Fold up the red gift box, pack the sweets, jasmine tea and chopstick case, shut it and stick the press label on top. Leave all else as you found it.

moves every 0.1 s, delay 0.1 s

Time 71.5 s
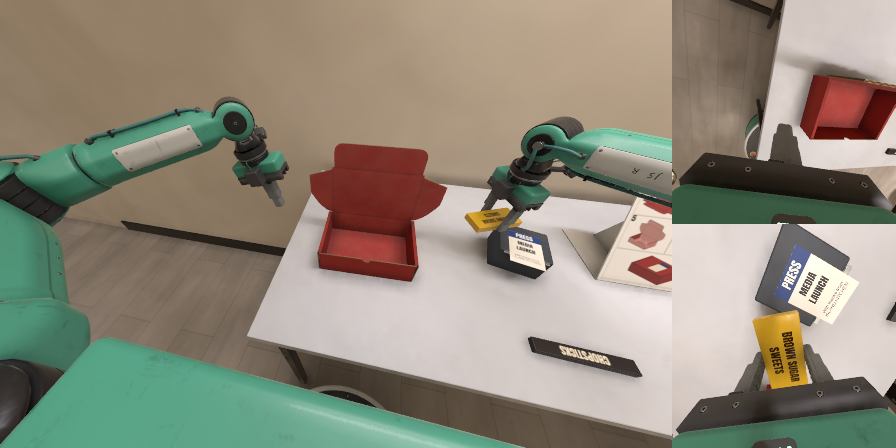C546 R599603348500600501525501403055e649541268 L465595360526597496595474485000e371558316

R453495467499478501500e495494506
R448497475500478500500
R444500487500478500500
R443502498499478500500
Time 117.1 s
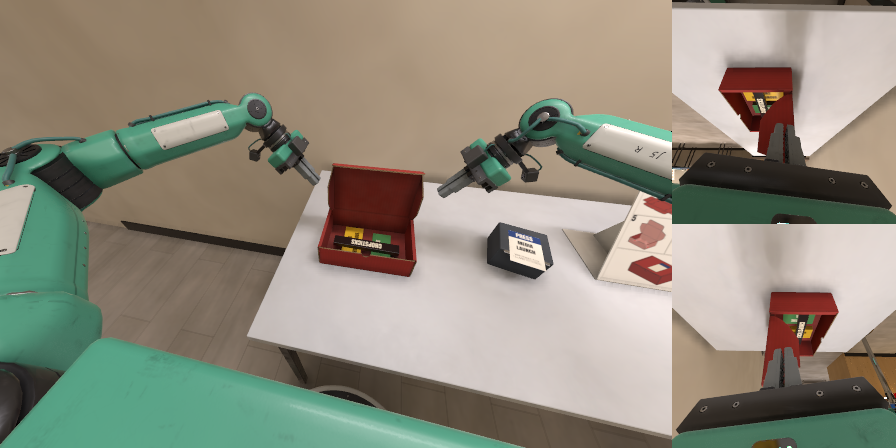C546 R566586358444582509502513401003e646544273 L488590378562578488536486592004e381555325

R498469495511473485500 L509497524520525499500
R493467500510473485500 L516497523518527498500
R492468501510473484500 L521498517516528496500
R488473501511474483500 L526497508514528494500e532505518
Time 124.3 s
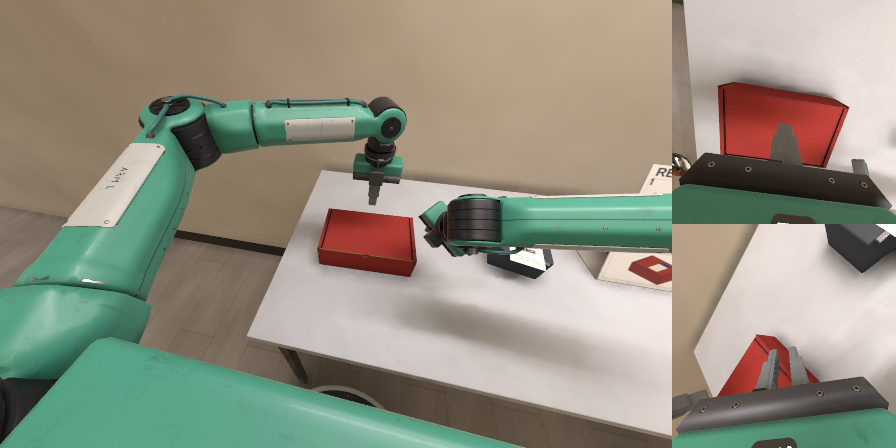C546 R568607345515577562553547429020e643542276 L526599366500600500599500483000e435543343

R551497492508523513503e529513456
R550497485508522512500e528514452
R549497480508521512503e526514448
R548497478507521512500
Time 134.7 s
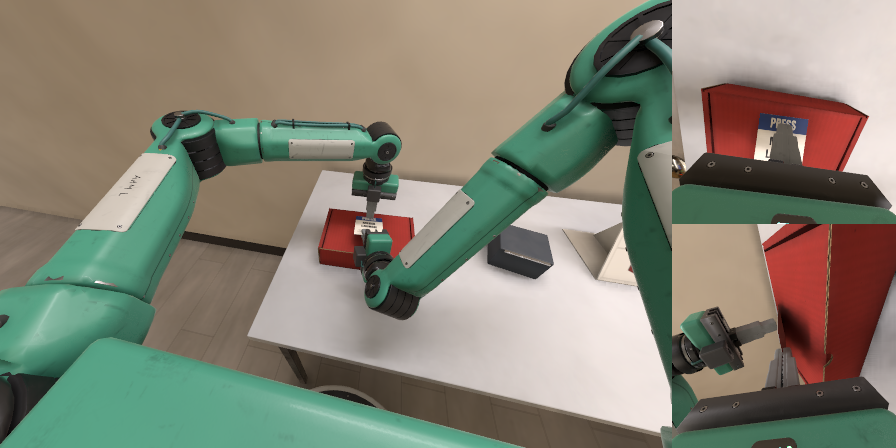C546 R520609347491531595495595468000e573513308 L526613366500600500599500483000e436549344

Re494499500 L500508498
R500499500500500500514 L500505499
hold
L500505499
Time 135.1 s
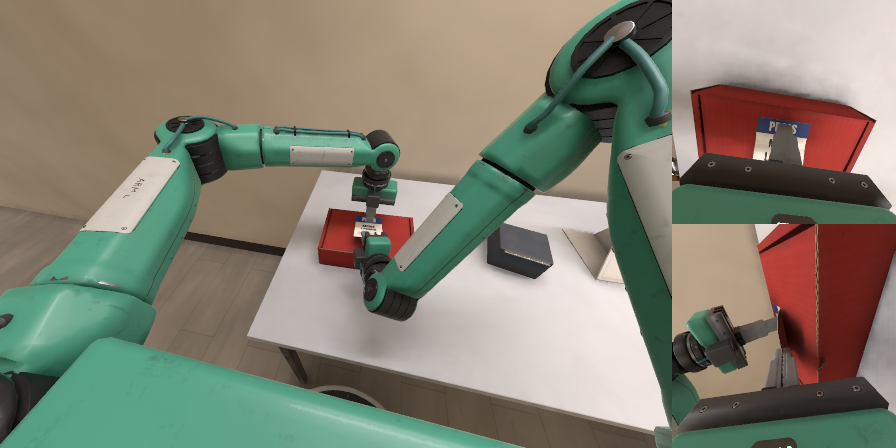C546 R520610347491531595495595468015e569513308 L526616366500600501599500483000e436551345

hold
R500499499
R499499490
R497499479
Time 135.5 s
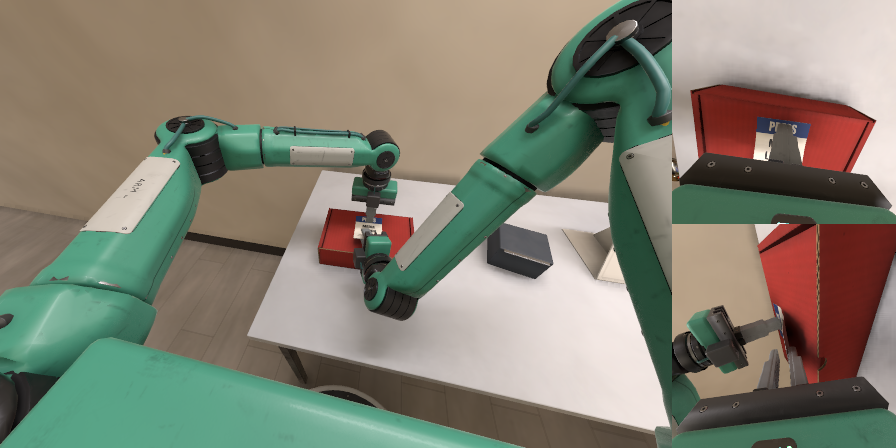C546 R520610347491531595495595468014e569513308 L526616366500600501599500483000e436551345

R496500468502505498500e479511506
R497501465506510496516
R501506476506512495500
R506512493503511496526
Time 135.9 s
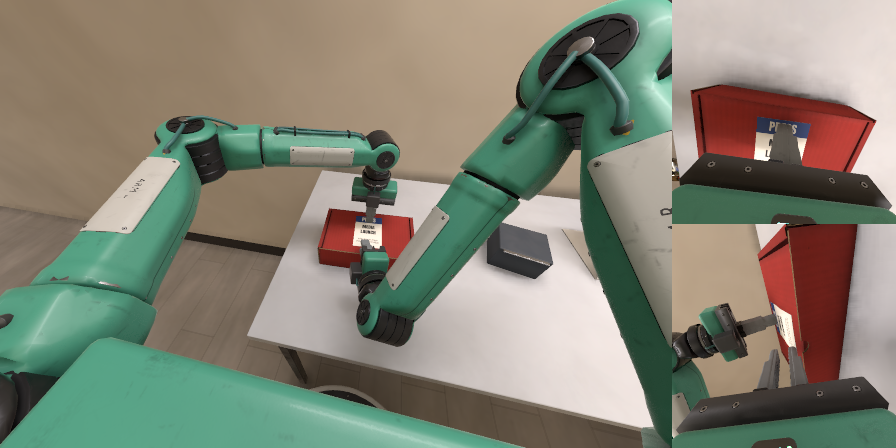C546 R519610336498528596495596472020e562517311 L526616366500600501599500483000e436551345

R507512506500507498500
R505509509
R503504506
hold
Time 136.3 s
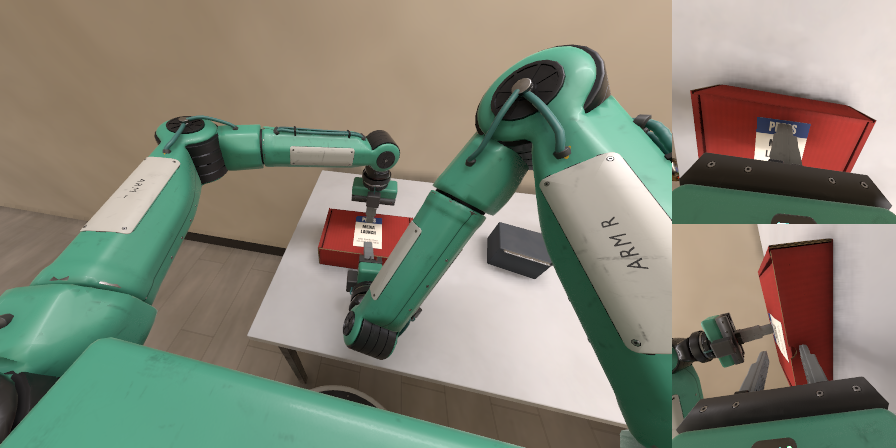C546 R521615336509526596496597474046e558524313 L526616366500600501599500483000e436551345

hold
L499504498
L499503497
L499503493
L498503488
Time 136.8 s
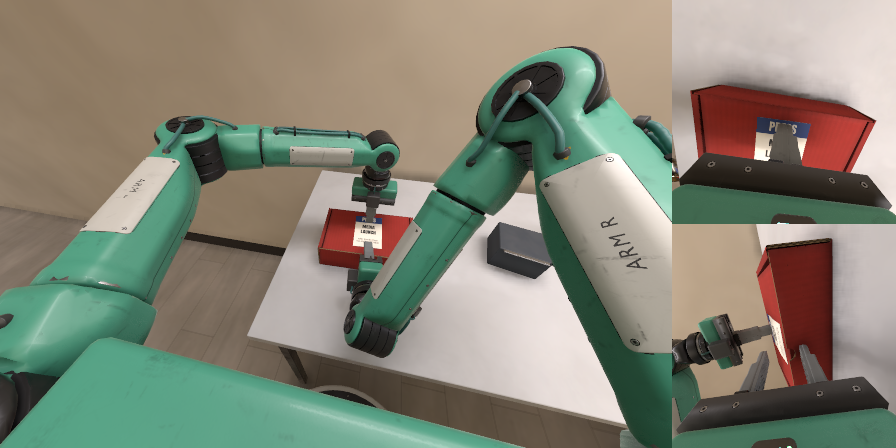C546 R521615336509526596496596474046e558524313 L526616366500600501599500483000e436551345

L497503482
L496503478e496500500
R500499501 L496503474e496499500
L496503473e493498499
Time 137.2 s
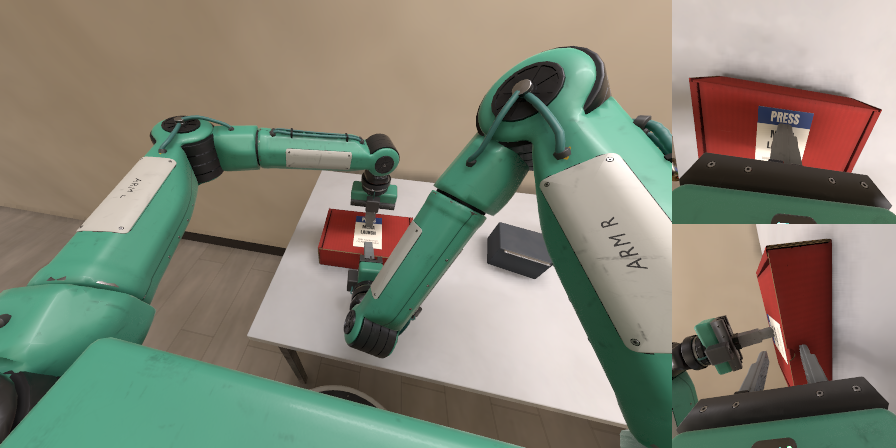C546 R521616336509526596496596474046e558524313 L525617359500600501599500483000e433550344

L495502473e494500499
L495502474
L496502478
L497502480
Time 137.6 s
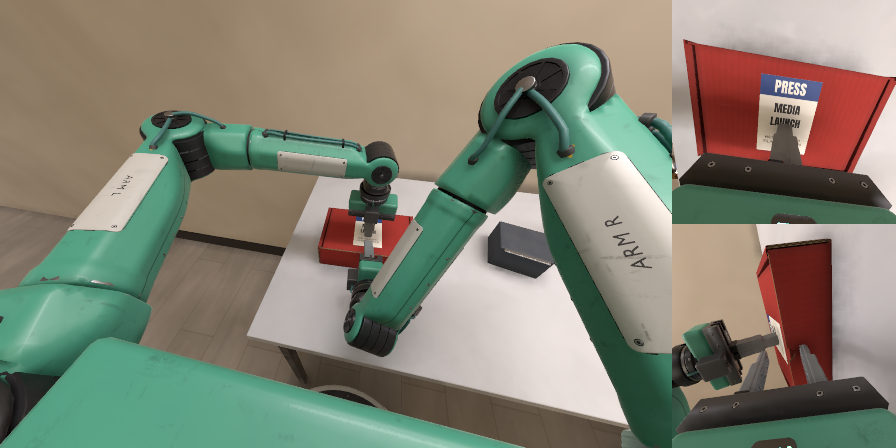C546 R521615336509526596496596474046e558523313 L523616350500600501599500483000e431549344

L498502485
L499502489
L499501493
hold
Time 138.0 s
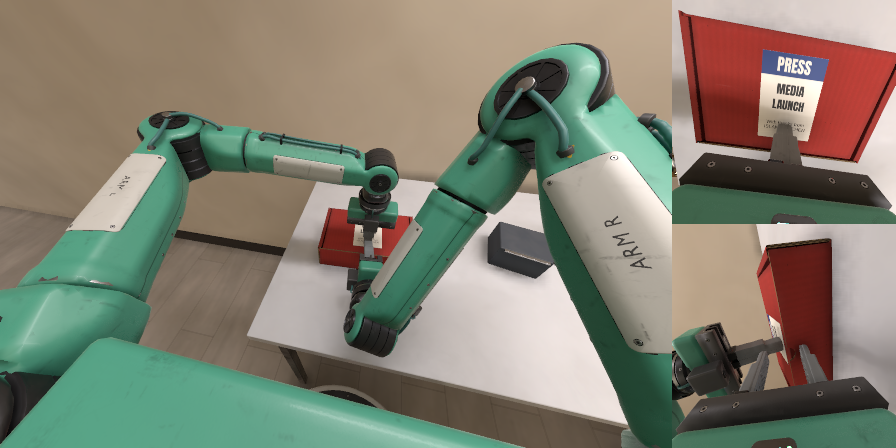C546 R521615336509526596496596474046e558523313 L523616345500600501599500483000e430549344

hold
hold
R503493486494502500504 L497481502499500500518
R508485474486505501514e521477492 L493462505500500500538
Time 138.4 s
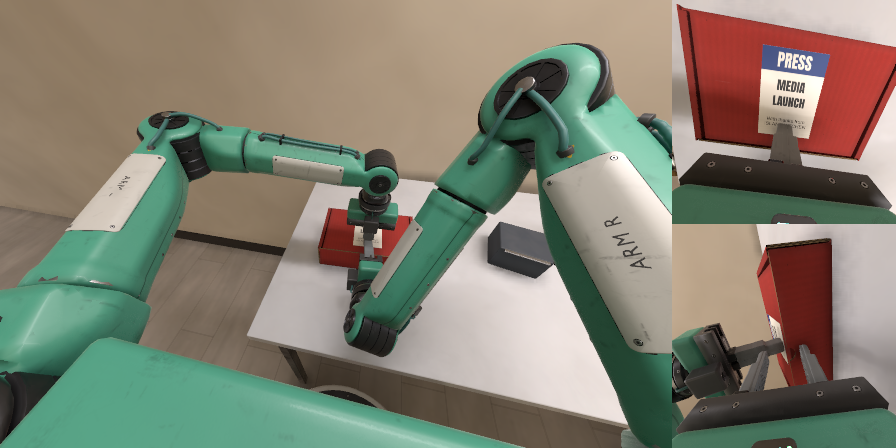C546 R521615336510527596496596473046e560522312 L522616344500600500599500483000e430548344

R516479475482505501500 L483452508
R523478485482505500510 L473458509500500500532
R527479492482504500500 L466463512
R527478493482504500510 L464465513500500500522
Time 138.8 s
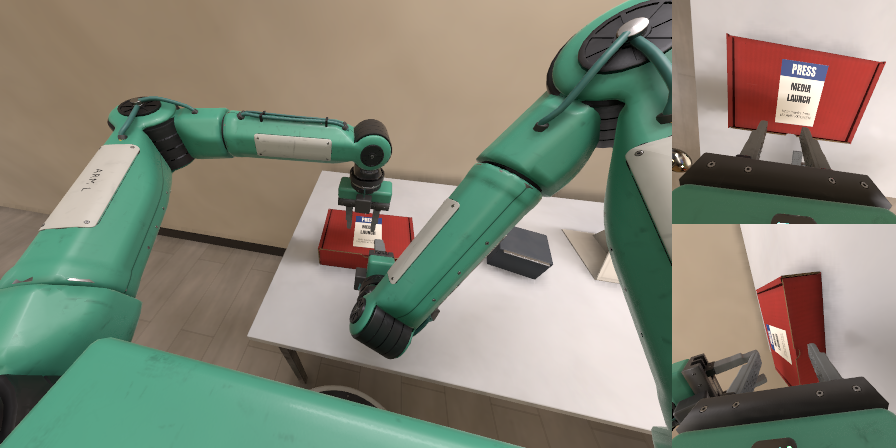C546 R527609328516547587493588454070e572512308 L516601347500600500599500483058e422542342

R527478492482504501500 L464465512e468485488
R525478492483504501500 L466467511500500501500e472486488
R516486495489503501500 L479478507
R506494498 L492492502
